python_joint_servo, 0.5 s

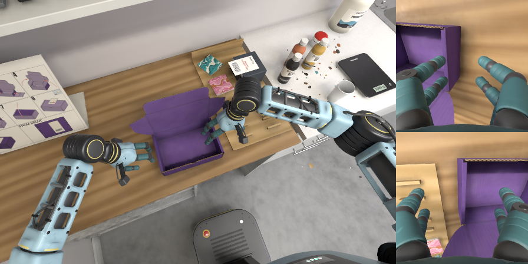R joints 71 20 -72 85 76 -90 -31, 497 -14 1015, 0 17 -98, -4 98 17, 110, tips 19 -63 131, 19 63 132, -19 63 131, -19 -63 131. L joints 62 65 -66 95 97 -78 -61, 489 273 1003, 2 -37 -93, -4 93 -37, 46, tips 18 31 131, 19 -31 131, -19 -31 131, -19 31 131. Torso joints 784. Base. Camera 276 148 1638, 37 -12 -92, -29 -96 1
right.servo_j([1.244, 0.348, -1.262, 1.487, 1.331, -1.576, -0.544])
right.gripper.move(0.110)
right.move_thumb(0.019, -0.063, 0.131)
right.move_index(0.019, 0.063, 0.132)
right.move_middle(-0.019, 0.063, 0.131)
right.move_ring(-0.019, -0.063, 0.131)
left.servo_j([1.090, 1.128, -1.156, 1.658, 1.700, -1.366, -1.069])
left.gripper.move(0.046)
left.move_thumb(0.018, 0.031, 0.131)
left.move_index(0.019, -0.031, 0.131)
left.move_middle(-0.019, -0.031, 0.131)
left.move_ring(-0.019, 0.031, 0.131)
torso.move(0.784)
base.move(0.000, 0.000, 0.000)

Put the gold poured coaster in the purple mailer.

right.servo_j([1.293, 0.292, -1.309, 1.472, 1.307, -1.676, -0.488])
right.move_thumb(0.019, -0.063, 0.132)
right.move_index(0.019, 0.063, 0.131)
right.move_middle(-0.019, 0.063, 0.132)
right.move_ring(-0.019, -0.064, 0.131)
left.servo_j([1.091, 1.125, -1.156, 1.654, 1.702, -1.370, -1.071])
left.move_thumb(0.019, 0.031, 0.131)
left.move_middle(-0.019, -0.032, 0.131)
